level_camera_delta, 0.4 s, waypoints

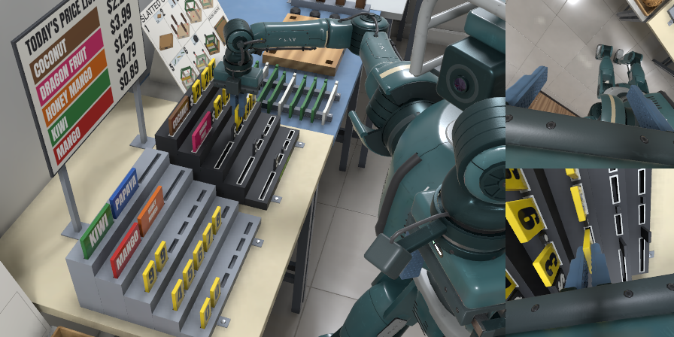R -25 874 1190, 0 100 1, 95 0 -31, 7. L 182 482 327, 0 100 0, -21 0 98, 110. Base. Camera 1025, 1 67 74, 100 -1 0

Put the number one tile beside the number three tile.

R500506499500500500493 L500500500 B500500500
